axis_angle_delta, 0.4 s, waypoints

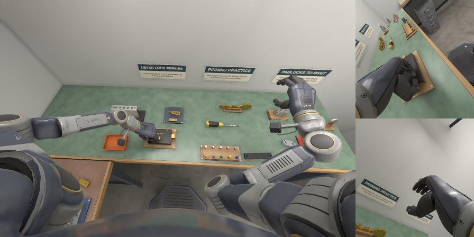R 478 -358 354, 77 -4 -64, 64 -3 77, 50, tips 15 14 124, 21 79 126, 4 79 125, -12 80 122, -28 82 109. L 393 169 36, 0 1 -100, -4 100 1, 0, tips 17 -36 105, 20 -55 108, 7 -45 63, -10 -42 57, -22 -42 52. Base. Head 3 58. Camera 101 4 740, 53 3 -85, 5 -100 0

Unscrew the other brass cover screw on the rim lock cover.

right position: 0.1 0.0 0.0; thumb: 0.0 0.0 0.0; index: 0.0 0.0 0.0; middle: 0.0 0.0 0.0; ring: 0.0 0.0 0.0; little: 0.0 0.0 -0.1
left position: 0.0 0.3 0.0; rotation: -0.02 0.00 1.00 20.0; thumb: 0.1 -0.7 -0.3; index: 0.1 0.9 -0.5; middle: 0.0 0.0 0.0; ring: 0.0 0.0 0.0; little: 0.0 0.0 0.0
base: 0.0 0.0 0.0
